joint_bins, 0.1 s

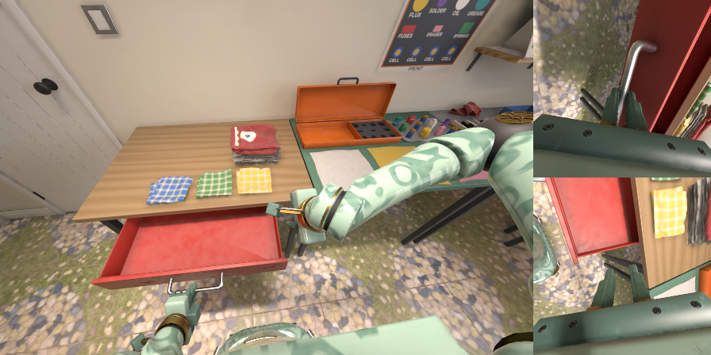R joints 96 39 -112 141 69 -92 46, 384 -113 915, 46 14 -88, 89 1 47, 23. L joints 23 50 -93 121 -8 -88 37, 291 198 708, 70 -2 -71, 71 -2 70, 12. Torso joints 312. Base. Head -8 48. Camera 155 -11 1346, 66 -9 -74, -14 -99 0

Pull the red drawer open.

128 128 128 128 128 128 128 54 127 128 128 129 127 127 129 18 128 128 128 128 128 128
